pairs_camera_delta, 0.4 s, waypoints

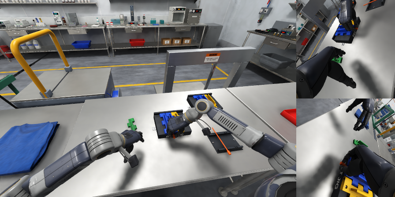R 140 204 639, -1 72 70, -99 8 -10, 2, tips 20 33 125, 20 56 124, 6 44 74, -10 41 66, -21 39 60. L -64 236 535, 0 77 64, -56 53 -63, 96, tips 15 12 123, 21 -106 124, 4 -106 125, -13 -107 122, -28 -104 102. Base. Camera 620, 0 -76 -64

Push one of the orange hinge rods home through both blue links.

R: position x=-2 y=-11 z=+12 rotation rx=+0.4 ry=+0.1 rz=-0.1 grip=-2 thumb thumb_x=+1 thumb_y=+7 thumb_z=-2 index index_x=-1 index_y=-5 index_z=-2 middle middle_x=+0 middle_y=+0 middle_z=+1 ring ring_x=+0 ring_y=+0 ring_z=+0 little little_x=+1 little_y=+0 little_z=+0 | L: position x=+0 y=+0 z=+0 | base forward=+0 left=+0 turn_left=+0.0
